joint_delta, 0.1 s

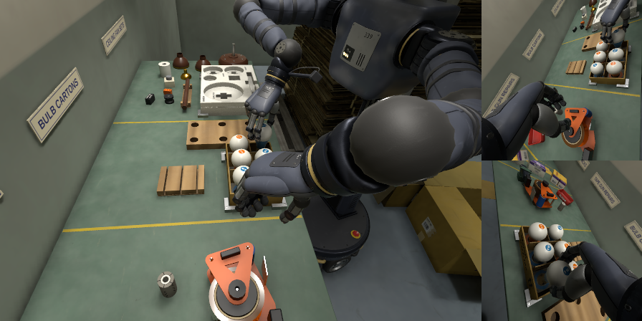R joints 92 10 -97 104 -125 69 -107, 483 107 128, 1 -1 -100, 87 50 0, 49, tips 15 13 124, 24 77 125, 6 77 125, -10 42 56, -22 42 51. L joints 90 48 -59 38 100 -95 -66, 629 448 253, 0 0 -100, -50 86 0, 27, tips 15 -26 124, 21 -68 125, 4 -68 125, -13 -68 122, -27 -71 109. Torso joints 700. Camera 774 657 574, -28 -68 -67, -94 35 4

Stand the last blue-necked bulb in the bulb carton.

R479498482496470487512485t501518497i499491499m500490498r500499501l501500501 L500501500502500500501499t500500500i500500500m500500500r500500500l500500500
